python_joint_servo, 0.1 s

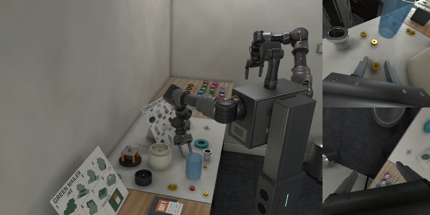R joints 141 32 -132 97 -76 40 144, 518 -327 381, 0 0 -100, 0 100 0, 110. L joints 88 15 -140 83 -75 47 133, 353 288 30, -79 14 -60, 17 98 0, 46. Torso joints 745. Base. Camera -1043 1169 1092, 81 -41 -42, -45 -89 0
right.servo_j([2.458, 0.564, -2.303, 1.692, -1.319, 0.692, 2.511])
right.gripper.move(0.110)
left.servo_j([1.538, 0.266, -2.443, 1.450, -1.316, 0.820, 2.330])
left.gripper.move(0.046)
torso.move(0.745)
base.move(0.000, 0.000, 0.000)

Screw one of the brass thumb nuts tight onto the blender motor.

left.servo_j([1.609, 0.446, -2.305, 1.743, -1.202, 0.498, 2.563])
left.gripper.move(0.043)
